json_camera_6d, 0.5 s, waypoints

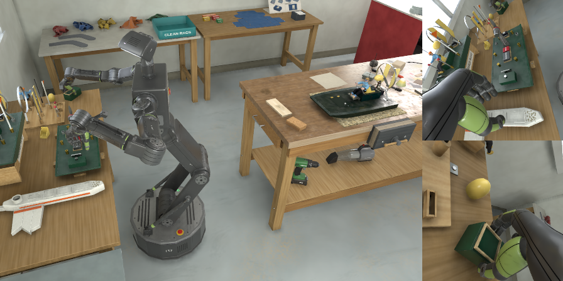R -965 -330 2313, 12 53 84, -93 -24 28, 58, tips 15 9 125, 24 82 125, 6 84 125, -10 40 66, -21 39 59. L -553 19 1472, -1 78 62, 66 48 -58, 36, tips 15 -22 125, 21 -72 125, 4 -72 125, -12 -73 122, -28 -74 109. Base. Camera 1231, 1 -78 -62
{"right": {"position": [-0.965, -0.330, 2.313], "rotation": [-0.347, 0.811, -0.470, -0.931, -0.236, 0.280], "gripper": 0.058, "thumb": [0.015, 0.009, 0.125], "index": [0.024, 0.082, 0.125], "middle": [0.006, 0.084, 0.125], "ring": [-0.010, 0.040, 0.066], "little": [-0.021, 0.039, 0.059]}, "left": {"position": [-0.553, 0.019, 1.472], "rotation": [0.753, -0.405, 0.519, 0.658, 0.475, -0.584], "gripper": 0.036, "thumb": [0.015, -0.022, 0.125], "index": [0.021, -0.072, 0.125], "middle": [0.004, -0.072, 0.125], "ring": [-0.012, -0.073, 0.122], "little": [-0.028, -0.074, 0.109]}, "base": [0.000, 0.000, 0.000]}

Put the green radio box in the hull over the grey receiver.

{"right": {"position": [-0.965, -0.330, 2.314], "rotation": [-0.347, 0.812, -0.470, -0.931, -0.237, 0.279], "gripper": 0.037, "thumb": [0.015, 0.020, 0.124], "index": [0.023, 0.074, 0.125], "middle": [0.006, 0.075, 0.125], "ring": [-0.010, 0.040, 0.066], "little": [-0.021, 0.039, 0.059]}, "left": {"position": [-0.553, 0.019, 1.472], "rotation": [0.753, -0.404, 0.520, 0.658, 0.476, -0.583], "gripper": 0.036, "thumb": [0.015, -0.022, 0.125], "index": [0.021, -0.071, 0.125], "middle": [0.004, -0.072, 0.125], "ring": [-0.012, -0.073, 0.122], "little": [-0.028, -0.074, 0.109]}, "base": [-0.001, 0.000, 0.000]}
